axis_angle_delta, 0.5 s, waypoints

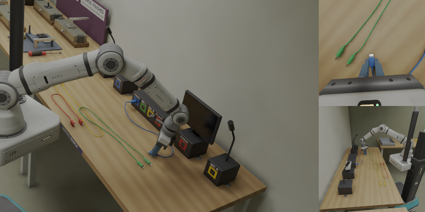R 485 440 18, -26 -13 -96, -45 89 0, 16. Base. Camera 1144 -766 1027, -43 76 -49, 79 58 20

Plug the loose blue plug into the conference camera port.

position: -7.0 3.2 6.3; rotation: 0.00 -0.02 -1.00 17.5; gripper: 0.8
base: 0.0 0.0 0.0
